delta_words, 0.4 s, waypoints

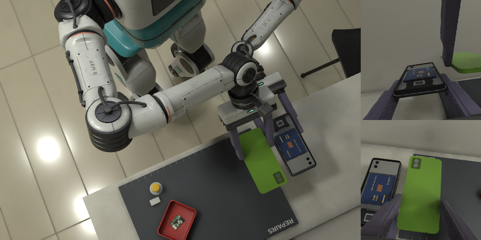R 191 1065 204, 25 83 -50, -91 3 -41, 75. L 279 1107 242, 42 1 -91, -91 0 -42, 76. Camera 1218, 0 97 25, 100 0 0

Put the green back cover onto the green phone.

R right 75 up 8 away 43 tipright 2 close 15 L right 0 tipaway 0 close 16
